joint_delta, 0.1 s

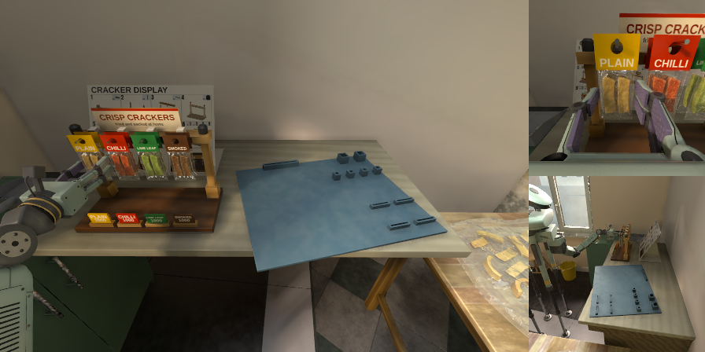R joints -79 53 53 107 98 42 20, 837 218 173, 94 -34 0, -34 -94 0, 57. Torso joints 605. Base. Head -20 36. Camera 238 -30 491, 76 -28 -59, -34 -94 0

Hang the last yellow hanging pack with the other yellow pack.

R500500500500500500500505 B500500500 E499500
